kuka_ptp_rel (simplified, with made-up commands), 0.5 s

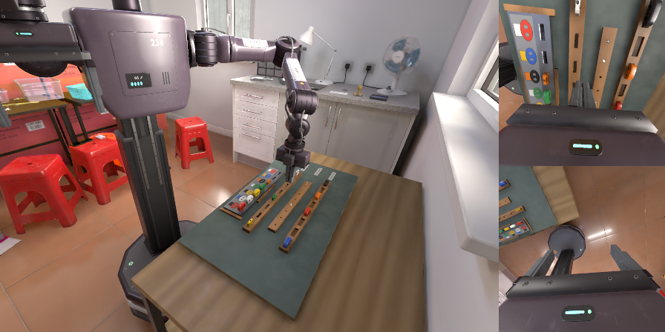R joints -9 138 37 123 -74 50 151, 373 -239 421, 0 0 -100, 0 -100 0, 110. L joints 92 65 -117 103 -65 -5 51, 426 341 78, 0 0 -100, 97 26 0, 3. Torso joints 729. Base. Camera 841 -242 536, -64 58 -50, 66 75 3

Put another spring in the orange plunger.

R: PTP_REL {A1 -0.24, A2 0.14, A3 -0.04, A4 -0.23, A5 0.10, A6 -0.05, A7 -0.07}
L: PTP_REL {A1 -2.46, A2 6.83, A3 -0.14, A4 14.19, A5 -0.11, A6 -7.63, A7 5.86}
L: GRIP(4.1)
